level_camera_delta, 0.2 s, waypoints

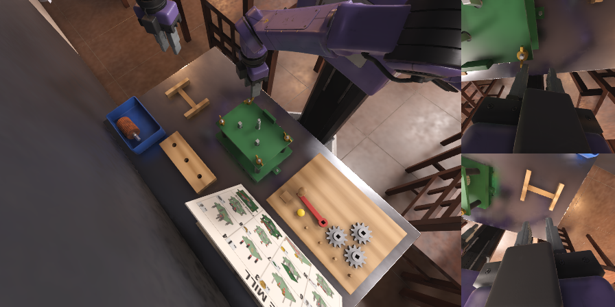R -201 474 507, 0 100 -1, -94 1 35, 28. L 30 588 440, 0 100 0, -38 0 92, 36. Base. Camera 736, -6 93 35, 100 6 0

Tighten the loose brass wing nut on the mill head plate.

R499500499 L483500465500483500501 B500500501
